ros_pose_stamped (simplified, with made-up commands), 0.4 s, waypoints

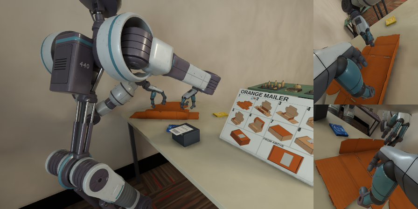R 757 -143 42, -10 9 -99, -74 66 14, 34, tips 24 21 139, 23 96 141, 8 54 93. L 598 31 118, 6 -2 -100, -86 50 -6, 67, tips 21 -13 154, 30 -100 155, 6 -101 155. Base. Camera -433 -581 481, 82 50 -29, 50 -86 -9
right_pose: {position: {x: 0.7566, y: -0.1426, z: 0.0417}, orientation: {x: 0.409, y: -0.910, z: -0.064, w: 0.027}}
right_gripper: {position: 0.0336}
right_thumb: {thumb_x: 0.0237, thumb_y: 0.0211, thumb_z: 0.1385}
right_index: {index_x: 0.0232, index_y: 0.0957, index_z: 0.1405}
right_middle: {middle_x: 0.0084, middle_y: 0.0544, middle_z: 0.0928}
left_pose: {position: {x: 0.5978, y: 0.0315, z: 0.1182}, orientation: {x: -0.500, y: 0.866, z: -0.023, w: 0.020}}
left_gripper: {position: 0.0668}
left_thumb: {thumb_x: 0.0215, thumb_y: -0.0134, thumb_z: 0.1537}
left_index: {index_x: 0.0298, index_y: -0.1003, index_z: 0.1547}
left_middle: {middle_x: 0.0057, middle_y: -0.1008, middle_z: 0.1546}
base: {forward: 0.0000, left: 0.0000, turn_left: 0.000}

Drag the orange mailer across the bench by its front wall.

right_pose: {position: {x: 0.7567, y: -0.1428, z: 0.0416}, orientation: {x: 0.409, y: -0.910, z: -0.063, w: 0.027}}
right_gripper: {position: 0.0337}
right_thumb: {thumb_x: 0.0239, thumb_y: 0.0210, thumb_z: 0.1384}
right_index: {index_x: 0.0234, index_y: 0.0955, index_z: 0.1402}
right_middle: {middle_x: 0.0084, middle_y: 0.0543, middle_z: 0.0933}
left_pose: {position: {x: 0.5615, y: 0.0024, z: 0.1077}, orientation: {x: -0.678, y: 0.733, z: -0.036, w: 0.043}}
left_gripper: {position: 0.0426}
left_thumb: {thumb_x: 0.0214, thumb_y: -0.0279, thumb_z: 0.1537}
left_index: {index_x: 0.0298, index_y: -0.0883, index_z: 0.1548}
left_middle: {middle_x: 0.0057, middle_y: -0.0888, middle_z: 0.1546}
base: {forward: 0.0000, left: -0.0005, turn_left: 0.000}
